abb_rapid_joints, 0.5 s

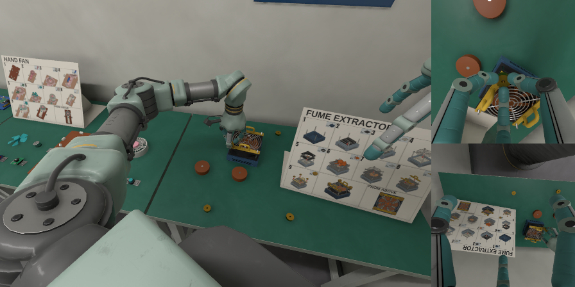R joints 117 20 -85 92 -109 128 121, 448 -56 433, 0 0 -100, 0 100 0, 142, tips 0 -82 147, 71 41 147, -71 41 147. L joints 72 48 -77 86 -136 107 84, 540 327 106, 0 0 -100, 15 99 0, 17, tips 0 16 146, 14 -8 146, -15 -7 146. Torso joints 391. Base. Head 38 46. Camera 90 51 646, 54 43 -72, 62 -79 0
T_ROB_R: MoveAbsJ [117.1,19.8,-85.0,92.3,-109.3,128.2,120.9], vmax, fine, tool0;
T_ROB_R: g_MoveTo 142.1;
T_ROB_R: Set_thumb [0.0,-81.8,146.7];
T_ROB_R: Set_index [70.7,40.8,146.7];
T_ROB_R: Set_middle [-70.7,40.8,146.7];
T_ROB_L: MoveAbsJ [71.9,48.1,-76.9,86.2,-136.4,107.4,84.2], vmax, fine, tool0;
T_ROB_L: g_MoveTo 16.7;
T_ROB_L: Set_thumb [0.0,16.4,145.7];
T_ROB_L: Set_index [14.0,-8.3,145.8];
T_ROB_L: Set_middle [-14.7,-7.2,145.7];
Set_torso [390.6];
Set_base [0.0,0.0,0.0];
Set_head [38.0,46.1];

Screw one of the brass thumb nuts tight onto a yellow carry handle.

T_ROB_R: MoveAbsJ [117.1,19.7,-85.0,92.2,-109.3,128.2,120.8], vmax, fine, tool0;
T_ROB_L: MoveAbsJ [79.2,48.8,-89.2,86.0,-126.8,98.6,13.0], vmax, fine, tool0;
T_ROB_L: g_MoveTo 0.1;
T_ROB_L: Set_thumb [0.0,11.8,143.8];
T_ROB_L: Set_index [9.0,-4.6,143.1];
T_ROB_L: Set_middle [-7.9,-6.7,143.5];
Set_base [0.1,-0.1,0.0];
